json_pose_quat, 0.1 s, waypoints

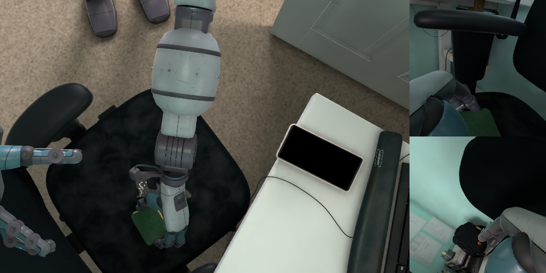R 671 -114 980, 55 83 -4, 83 -55 -4, 119, tips 21 -14 152, 30 130 154, 6 130 155. L 780 -47 513, 18 -59 -79, -96 -29 0, 77, tips 22 -9 153, 30 -106 154, 6 -107 155. Camera 688 114 1678, -7 2 -100, 26 96 0
{"right": {"position": [0.671, -0.114, 0.980], "rotation": [0.339, -0.642, -0.330, -0.603], "gripper": 0.119, "thumb": [0.021, -0.014, 0.152], "index": [0.030, 0.130, 0.154], "middle": [0.006, 0.130, 0.155]}, "left": {"position": [0.780, -0.047, 0.513], "rotation": [0.195, 0.758, -0.565, 0.262], "gripper": 0.077, "thumb": [0.022, -0.009, 0.153], "index": [0.030, -0.106, 0.154], "middle": [0.006, -0.107, 0.155]}}

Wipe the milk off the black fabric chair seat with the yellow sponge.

{"right": {"position": [0.671, -0.113, 0.980], "rotation": [0.340, -0.641, -0.329, -0.604]}, "left": {"position": [0.767, -0.023, 0.512], "rotation": [0.193, 0.759, -0.563, 0.265], "gripper": 0.061, "thumb": [0.022, -0.013, 0.153], "index": [0.030, -0.103, 0.154], "middle": [0.006, -0.105, 0.154]}}
